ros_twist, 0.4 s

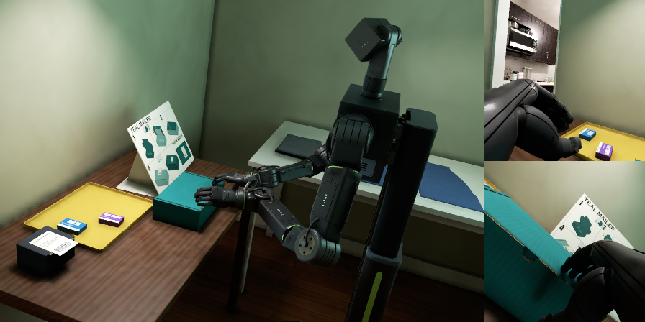R 508 -63 78, 50 1 -86, 86 3 50, 58, tips 13 4 104, 18 74 105, 3 75 105, -11 75 102, -23 76 91. L 490 194 191, 86 -20 -47, -44 -74 -50, 18, tips 13 -24 104, 17 -54 105, 4 -55 105, -10 -55 102, -23 -57 91. Base. Camera 31 1442 913, 24 -88 -40, -94 -32 13

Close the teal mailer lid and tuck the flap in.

right_twist: {linear: {x: -0.001, y: -0.003, z: 0.002}, angular: {x: 0.00, y: 0.01, z: 0.00}}
right_gripper: {position: 0.056}
right_thumb: {thumb_x: 0.000, thumb_y: 0.000, thumb_z: 0.000}
right_index: {index_x: 0.000, index_y: 0.000, index_z: 0.000}
right_middle: {middle_x: 0.000, middle_y: 0.000, middle_z: 0.000}
right_ring: {ring_x: 0.000, ring_y: 0.000, ring_z: 0.000}
right_little: {little_x: 0.000, little_y: 0.000, little_z: 0.000}
left_twist: {linear: {x: 0.000, y: 0.000, z: 0.000}, angular: {x: 0.00, y: 0.00, z: 0.00}}
left_gripper: {position: 0.018}
left_thumb: {thumb_x: 0.000, thumb_y: 0.000, thumb_z: 0.000}
left_index: {index_x: 0.000, index_y: 0.000, index_z: 0.000}
left_middle: {middle_x: 0.000, middle_y: 0.000, middle_z: 0.000}
left_ring: {ring_x: 0.000, ring_y: 0.000, ring_z: 0.000}
left_little: {little_x: 0.000, little_y: 0.000, little_z: 0.000}
cmd_vel: {linear: {x: 0.000, y: 0.000}, angular: {z: 0.000}}
